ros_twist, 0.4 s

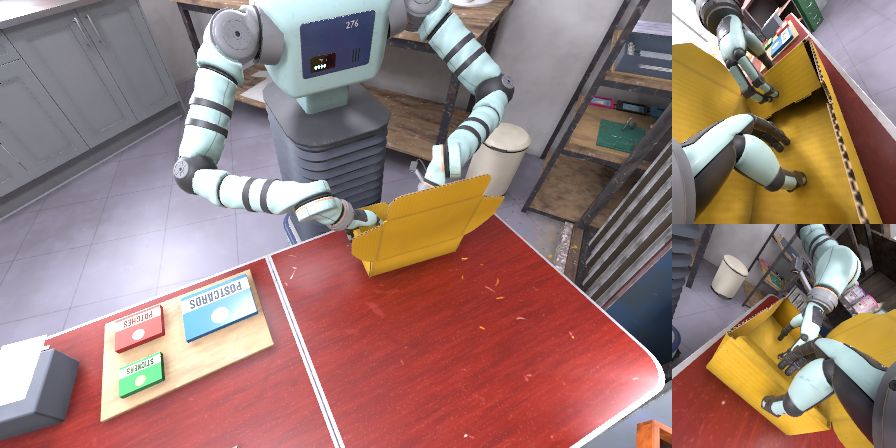R 466 -100 53, 2 9 -100, 16 98 9, 41, tips 13 13 104, 18 66 105, 3 67 105. L 476 15 15, 0 0 -100, -39 92 0, 40, tips 13 -13 105, 18 -66 106, 3 -66 105. Base. Camera 875 -333 636, -62 24 -75, 41 91 -5

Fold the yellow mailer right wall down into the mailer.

right_twist: {linear: {x: -0.002, y: 0.001, z: -0.060}, angular: {x: 0.05, y: -0.02, z: 0.00}}
right_gripper: {position: 0.039}
right_thumb: {thumb_x: 0.000, thumb_y: 0.000, thumb_z: 0.000}
right_index: {index_x: 0.000, index_y: 0.000, index_z: 0.000}
right_middle: {middle_x: 0.000, middle_y: -0.004, middle_z: 0.000}
left_twist: {linear: {x: 0.000, y: 0.000, z: 0.000}, angular: {x: 0.00, y: 0.00, z: 0.00}}
left_gripper: {position: 0.040}
left_thumb: {thumb_x: 0.000, thumb_y: 0.000, thumb_z: 0.000}
left_index: {index_x: -0.003, index_y: 0.003, index_z: 0.001}
left_middle: {middle_x: 0.000, middle_y: 0.000, middle_z: 0.000}
cmd_vel: {linear: {x: 0.000, y: 0.000}, angular: {z: 0.000}}
